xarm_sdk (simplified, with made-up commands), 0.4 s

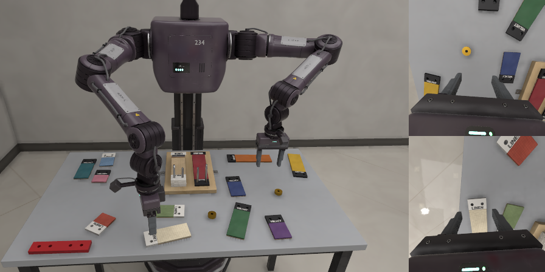R 579 -138 917, 0 0 -100, -97 -23 0, 70. L 336 294 951, 1 0 -100, -2 -100 0, 70. Base. Camera 1238 -56 1553, -88 10 -47, 9 100 3
right.set_servo_cartesian([578.8, -138.1, 916.6, -179.8, -0.2, -76.9])
right.set_gripper_position(542)
left.set_servo_cartesian([335.7, 293.6, 951.5, 179.7, -0.4, -0.9])
left.set_gripper_position(542)
base.move(0.0, 0.0, 0.0)

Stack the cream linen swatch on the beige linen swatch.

right.set_servo_cartesian([577.7, -137.7, 913.5, -179.5, -0.1, -76.9])
left.set_servo_cartesian([335.5, 293.5, 951.5, 179.7, -0.4, -0.9])
base.move(0.1, 0.0, 0.0)
